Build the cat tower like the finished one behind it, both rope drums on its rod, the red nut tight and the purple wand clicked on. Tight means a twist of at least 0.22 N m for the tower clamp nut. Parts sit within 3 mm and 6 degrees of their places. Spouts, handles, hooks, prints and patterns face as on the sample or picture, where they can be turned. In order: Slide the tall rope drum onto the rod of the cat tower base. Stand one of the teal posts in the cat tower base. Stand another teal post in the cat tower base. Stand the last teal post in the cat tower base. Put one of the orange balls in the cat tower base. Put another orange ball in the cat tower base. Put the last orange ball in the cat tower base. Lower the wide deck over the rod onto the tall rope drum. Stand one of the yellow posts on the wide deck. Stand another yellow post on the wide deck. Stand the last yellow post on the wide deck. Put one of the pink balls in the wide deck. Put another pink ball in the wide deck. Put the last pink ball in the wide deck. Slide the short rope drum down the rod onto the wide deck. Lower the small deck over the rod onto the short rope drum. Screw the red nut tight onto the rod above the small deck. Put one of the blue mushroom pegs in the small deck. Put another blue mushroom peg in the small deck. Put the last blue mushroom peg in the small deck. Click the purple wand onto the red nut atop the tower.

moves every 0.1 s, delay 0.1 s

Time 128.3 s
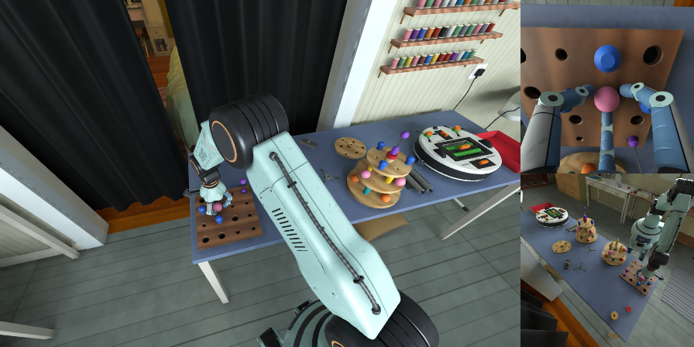C548 R456680367500600501526499596041t500472647i525514646m475514646e494554320

Rt500505500i496498500m504498500
Rt500500499i496498500m501499500
Rt500504499i497498499m503498499
Rt500508496i492495496m509495496
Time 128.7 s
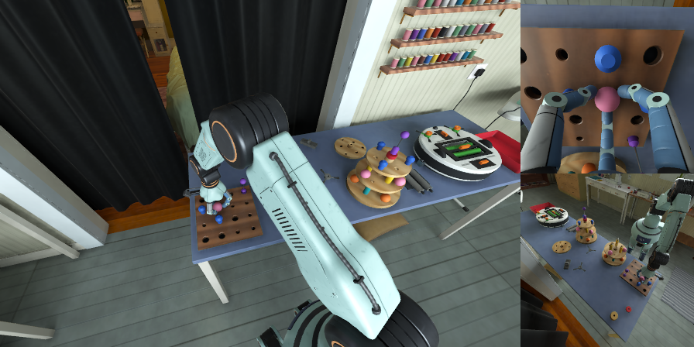C548 R456679367500600501526499596035t500475647i522513647m477513647e494554320

Rt500513496i487492494m514492494
R501499500t500512495i487492494m514492494
R505491499
R511483496499499500500
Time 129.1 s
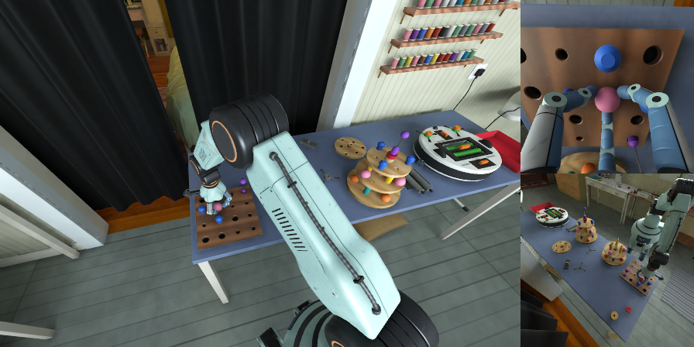C548 R456679367500600501526499596033t500476646i521512646m479513646e494554320

R524478491
R538477488500498500500i487492494
R544476486
R545476485500498500500
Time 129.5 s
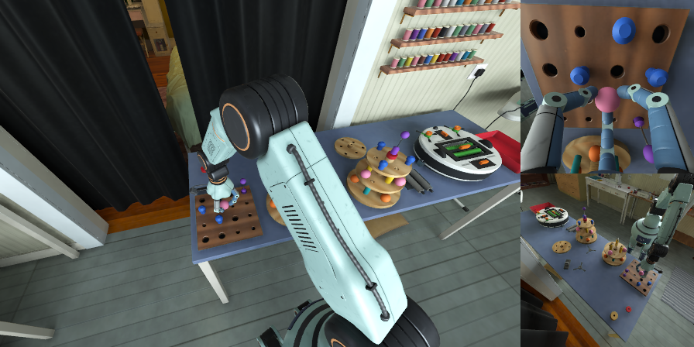C548 R466671364499600501525500597033t500476646i521513646m479513646e501544316

R545476485499498499500
R545475485499498499500
R544476485
R545476485500498499500
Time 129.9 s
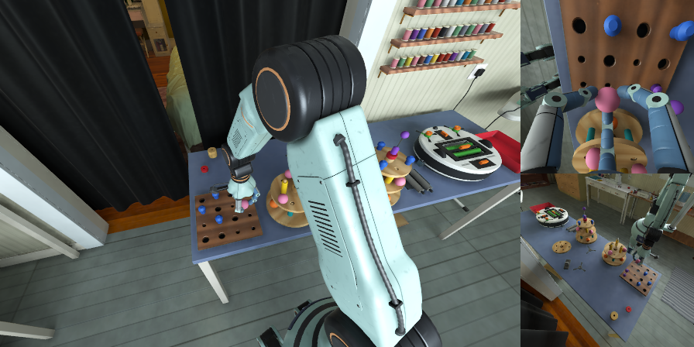C548 R486660357499600501522500598033t500476646i521513646m479513646e514530308

R545476485
R545476486499498499500
R546475489499498499500
R546475494499498499500
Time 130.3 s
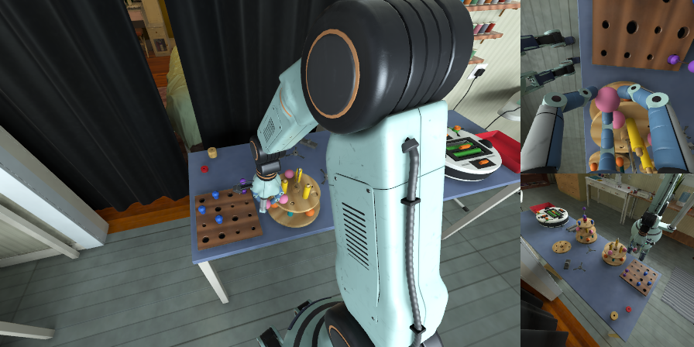C548 R506649350499600501519499598033t500476646i521513646m479513646e525520297

R546475501499498499500
R545475509500498499500
R543476519500498499500
R540478526500498499500
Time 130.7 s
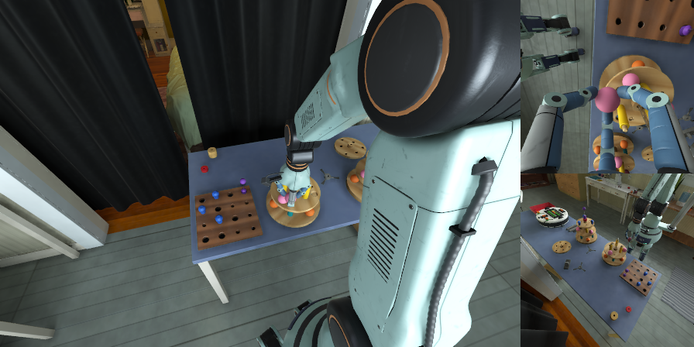C548 R526638350499600501516500599033t500476646i521513646m479513646e534515288

R539482532
R537489534500498499500
R533507531
R527526526500498500500
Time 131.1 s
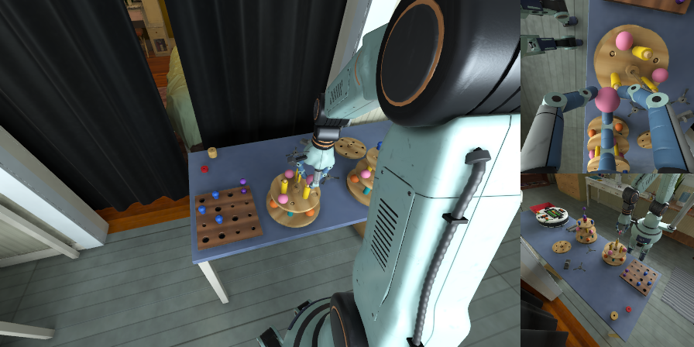C548 R543630362499600500513500599033t500476646i521513646m479513646e538516292

R516541516500498500500
R507548507500498499500t500510496m513491494
R501541502
R499528500501499500500
